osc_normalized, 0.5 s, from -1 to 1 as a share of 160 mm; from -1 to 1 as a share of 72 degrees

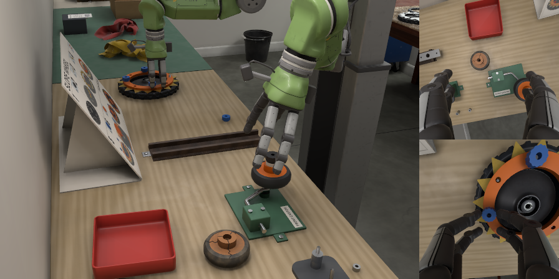R 454 -232 875, 0 -1 -100, -10 -99 1, 26, tips 18 -20 147, 18 22 146, -18 21 146, -18 -20 147. L 399 527 1030, 32 -1 -95, -26 -96 -8, 126, tips 18 74 147, 18 -74 147, -18 -74 147, -18 74 147. Base. Camera 706 1192 1438, -26 -84 -48, -96 29 1

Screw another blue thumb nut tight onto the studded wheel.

[-0.003, -0.015, -0.006, 0.001, 0.001, 0.120, 0.92, 0.000, 0.103, -0.041, 0.000, -0.138, -0.054, 0.000, -0.140, -0.056, 0.000, 0.146, -0.062, 0.000, 0.000, 0.000, 0.000, 0.000, 0.000, -1.00, 0.000, 0.000, 0.000, 0.000, 0.000, 0.000, 0.000, 0.000, 0.000, 0.000, 0.000, 0.000, 0.000, 0.000, 0.000]
